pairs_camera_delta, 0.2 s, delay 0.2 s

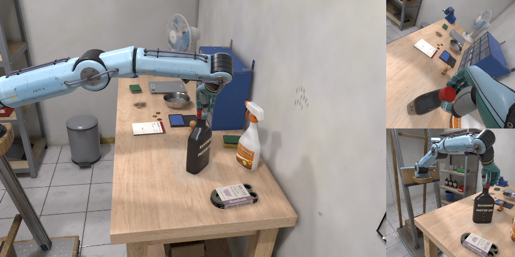R 33 -59 1151, -6 86 51, -21 -51 84, 33, tips 15 22 124, 21 70 125, 4 69 125, -12 64 122, -28 66 109. Camera 1649, 6 -86 -50

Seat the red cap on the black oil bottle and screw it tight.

position x=+1 y=+3 z=+3 grip=-15 thumb thumb_x=+1 thumb_y=+12 thumb_z=-3 index index_x=+0 index_y=-8 index_z=-2 middle middle_x=+0 middle_y=-5 middle_z=-1 ring ring_x=+0 ring_y=+0 ring_z=+0 little little_x=+0 little_y=+0 little_z=+0
